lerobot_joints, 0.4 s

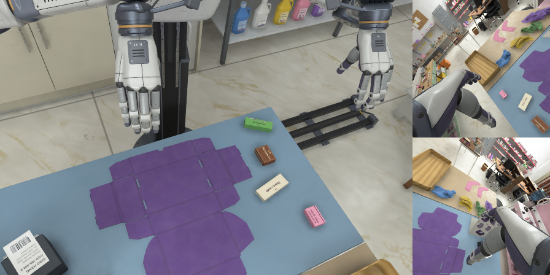R joints 94 35 -72 110 -115 97 -111, 546 -98 1355, 0 0 -100, 100 0 0, 96, tips 15 -12 123, 21 106 124, 4 106 125, -13 107 122, -28 104 102. L joints 39 64 -8 118 65 -97 29, 497 378 1315, 0 0 -100, -100 0 0, 96, tips 15 12 123, 21 -106 124, 4 -106 125, -13 -107 122, -28 -104 102. Torso joints 917. Base. Camera 980 -99 1856, -56 16 -81, 16 98 9
{"right_j1.pos": 94.5, "right_j2.pos": 34.9, "right_j3.pos": -71.7, "right_j4.pos": 110.2, "right_j5.pos": -115.1, "right_j6.pos": 97.3, "right_j7.pos": -110.7, "right_grip.pos": 100, "right_thumb_x.pos": 14.9, "right_thumb_y.pos": -12.0, "right_thumb_z.pos": 123.1, "right_index_x.pos": 21.1, "right_index_y.pos": 105.6, "right_index_z.pos": 124.2, "right_middle_x.pos": 3.9, "right_middle_y.pos": 106.3, "right_middle_z.pos": 125.3, "right_ring_x.pos": -12.6, "right_ring_y.pos": 106.7, "right_ring_z.pos": 121.6, "right_little_x.pos": -28.1, "right_little_y.pos": 104.4, "right_little_z.pos": 102.2, "left_j1.pos": 38.8, "left_j2.pos": 64.3, "left_j3.pos": -8.0, "left_j4.pos": 117.8, "left_j5.pos": 64.5, "left_j6.pos": -96.6, "left_j7.pos": 28.5, "left_grip.pos": 100, "left_thumb_x.pos": 15.0, "left_thumb_y.pos": 12.0, "left_thumb_z.pos": 123.1, "left_index_x.pos": 21.1, "left_index_y.pos": -105.6, "left_index_z.pos": 124.2, "left_middle_x.pos": 3.9, "left_middle_y.pos": -106.2, "left_middle_z.pos": 125.3, "left_ring_x.pos": -12.6, "left_ring_y.pos": -106.9, "left_ring_z.pos": 121.5, "left_little_x.pos": -28.2, "left_little_y.pos": -104.4, "left_little_z.pos": 102.2, "t1.pos": 917.0, "forward.pos": 0.0, "left.pos": 0.0, "turn_left.pos": 0.0}

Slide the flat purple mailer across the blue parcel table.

{"right_j1.pos": 94.6, "right_j2.pos": 34.8, "right_j3.pos": -71.7, "right_j4.pos": 110.3, "right_j5.pos": -115.2, "right_j6.pos": 97.4, "right_j7.pos": -110.4, "right_grip.pos": 100, "right_thumb_x.pos": 14.9, "right_thumb_y.pos": -12.0, "right_thumb_z.pos": 123.1, "right_index_x.pos": 21.1, "right_index_y.pos": 105.6, "right_index_z.pos": 124.3, "right_middle_x.pos": 3.9, "right_middle_y.pos": 106.3, "right_middle_z.pos": 125.3, "right_ring_x.pos": -12.6, "right_ring_y.pos": 106.7, "right_ring_z.pos": 121.6, "right_little_x.pos": -28.1, "right_little_y.pos": 104.3, "right_little_z.pos": 102.2, "left_j1.pos": 38.6, "left_j2.pos": 64.5, "left_j3.pos": -7.9, "left_j4.pos": 117.7, "left_j5.pos": 64.6, "left_j6.pos": -96.6, "left_j7.pos": 28.4, "left_grip.pos": 100, "left_thumb_x.pos": 15.0, "left_thumb_y.pos": 12.0, "left_thumb_z.pos": 123.1, "left_index_x.pos": 21.1, "left_index_y.pos": -105.6, "left_index_z.pos": 124.2, "left_middle_x.pos": 3.9, "left_middle_y.pos": -106.2, "left_middle_z.pos": 125.3, "left_ring_x.pos": -12.6, "left_ring_y.pos": -106.9, "left_ring_z.pos": 121.5, "left_little_x.pos": -28.2, "left_little_y.pos": -104.4, "left_little_z.pos": 102.2, "t1.pos": 917.0, "forward.pos": 21.6, "left.pos": -82.3, "turn_left.pos": 10.2}
